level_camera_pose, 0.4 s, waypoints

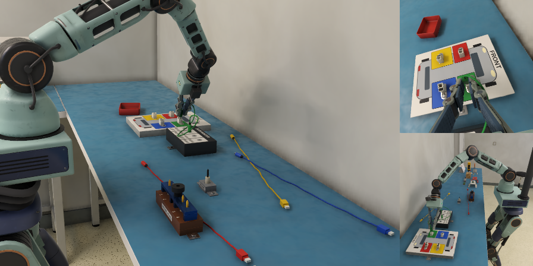R -55 401 1542, -25 78 57, 92 2 38, 13. Base. Camera 479, 1 30 95, 100 -2 0
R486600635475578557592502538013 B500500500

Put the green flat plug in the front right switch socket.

R486604635475578557592502538000
